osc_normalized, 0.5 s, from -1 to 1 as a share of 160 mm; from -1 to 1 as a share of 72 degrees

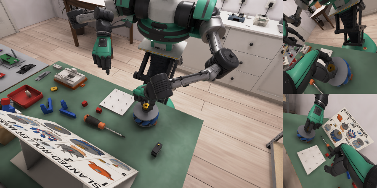R 454 -102 987, 0 1 -100, 91 42 1, 16, tips 15 25 125, 15 68 126, 6 44 74, -10 41 66, -21 39 59. L 514 117 913, 1 0 -100, 67 75 0, 23, tips 17 -27 124, 24 -64 125, 5 -65 124, -10 -43 56, -22 -42 51. Base. Camera 935 264 1408, -66 -28 -69, -42 91 4

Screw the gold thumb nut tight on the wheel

[0.000, 0.000, 0.000, 0.000, 0.000, 0.000, 0.67, 0.000, 0.000, 0.000, 0.000, 0.000, 0.000, 0.000, 0.000, 0.000, 0.000, 0.000, 0.000, 0.000, 0.000, 0.000, -0.003, 0.005, 0.001, 0.001, -0.003, -0.141, 0.27, 0.003, 0.072, 0.007, 0.002, -0.073, 0.007, 0.000, -0.053, 0.007, 0.001, 0.008, 0.013, -0.002, 0.006, 0.007, 0.000, 0.000, 0.000]
